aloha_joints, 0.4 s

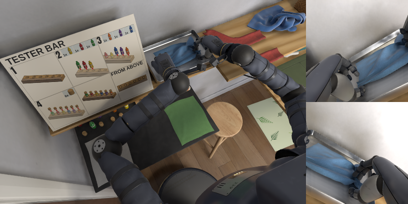R joints 45 46 -31 116 33 -75 47, 605 -224 396, 35 15 -92, 94 -3 35, 25, tips 16 27 125, 24 67 125, 6 68 125, -10 40 66, -21 39 60. L joints 75 14 -73 99 24 -82 77, 611 -58 396, 34 -17 -93, -94 3 -35, 14, tips 15 -26 124, 15 -68 125, 6 -43 74, -10 -40 66, -22 -39 59. Torso joints 819. Base. Camera 200 219 1085, 38 -20 -90, -47 -88 0
[1.313, 0.245, -1.277, 1.730, 0.415, -1.439, 1.345, 0.15, 0.015, -0.026, 0.124, 0.015, -0.068, 0.125, 0.006, -0.043, 0.074, -0.010, -0.040, 0.066, -0.022, -0.039, 0.059, 0.781, 0.798, -0.550, 2.028, 0.583, -1.306, 0.815, 0.26, 0.016, 0.027, 0.125, 0.024, 0.067, 0.125, 0.006, 0.068, 0.125, -0.010, 0.040, 0.066, -0.021, 0.039, 0.060, 0.819, 0.000, 0.000, 0.000]

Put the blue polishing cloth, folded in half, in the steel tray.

[1.331, 0.248, -1.258, 1.745, 0.441, -1.463, 1.332, 0.26, 0.014, -0.015, 0.125, 0.015, -0.068, 0.125, 0.006, -0.044, 0.074, -0.010, -0.040, 0.066, -0.021, -0.039, 0.059, 0.812, 0.807, -0.548, 2.038, 0.614, -1.335, 0.816, 0.37, 0.014, 0.017, 0.126, 0.024, 0.068, 0.125, 0.006, 0.068, 0.126, -0.010, 0.040, 0.066, -0.021, 0.039, 0.060, 0.819, 0.000, 0.000, 0.000]
